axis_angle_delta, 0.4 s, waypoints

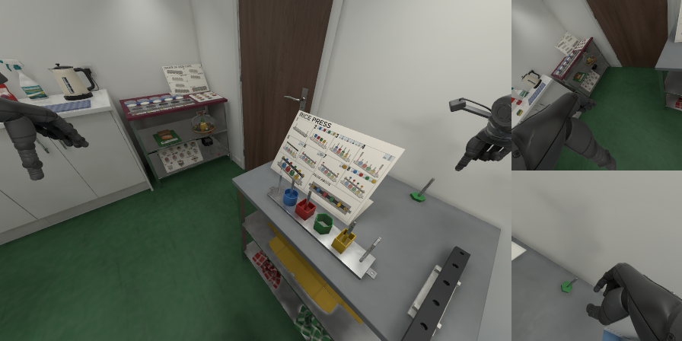R 490 -683 225, -2 1 -100, 47 -88 -1, 13, tips 15 27 125, 15 66 125, 7 43 74, -10 40 66, -22 39 59. L 472 369 325, 0 0 -100, -100 0 0, 96, tips 15 12 123, 21 -106 124, 4 -106 125, -13 -107 122, -28 -104 102. Base. Head -6 33. Camera 132 -10 528, 78 -8 -62, -10 -100 1

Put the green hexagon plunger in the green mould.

right position: 5.6 -4.6 -5.2; rotation: -0.05 -0.06 1.00 9.4; gripper: 1.4; thumb: 0.0 0.0 0.0; index: 0.0 0.1 0.0; ring: -0.1 0.0 -0.1; little: 0.0 0.0 -0.1
left position: 0.1 0.0 -0.1; rotation: 0.06 0.99 -0.08 0.1
base: 0.0 0.0 0.0
